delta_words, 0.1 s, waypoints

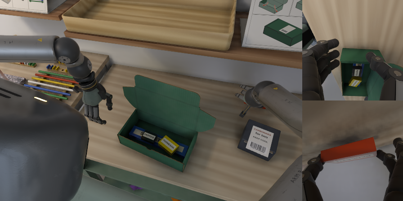R 445 719 620, 41 71 56, -74 -9 66, 94, tips 0 -59 145, 23 80 144, 0 52 147, -23 85 142. L -226 630 500, 13 99 -6, 47 -1 88, 51, tips 0 35 145, 23 -34 146, 0 -33 147, -23 -33 146. Base. Camera 763, -4 75 66, 100 6 0

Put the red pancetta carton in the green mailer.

R left 33 up 28 near 31 tipaway 0 close 15t500522501i500498501m500462494r500500500 L near 1 open 1t500500499i500499500m500499500r500499500 B499501500
